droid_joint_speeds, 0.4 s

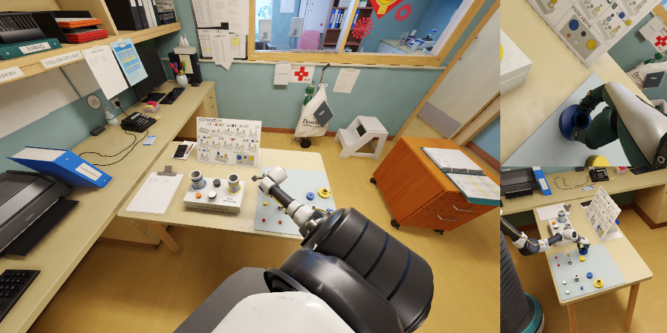R joints 5 32 67 12 -43 34, 432 -542 799, 0 0 -100, 82 -58 0, 26, tips 15 25 124, 24 66 125, 6 66 125, -10 41 64, -21 40 57. Torso joints 457. Base. Head -43 45. Camera 50 -61 1561, 52 -48 -71, -68 -73 0

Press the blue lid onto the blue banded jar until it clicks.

[-0.07, 0.08, 0.24, 0.05, -0.17, 0.05, 0.89, 0.000, 0.002, 0.000, 0.000, -0.003, -0.001, -0.002, -0.003, 0.001, 0.000, 0.000, -0.010, -0.001, 0.000, -0.004, 0.000, 0.000, 0.000, 0.000, 0.00, 0.00]
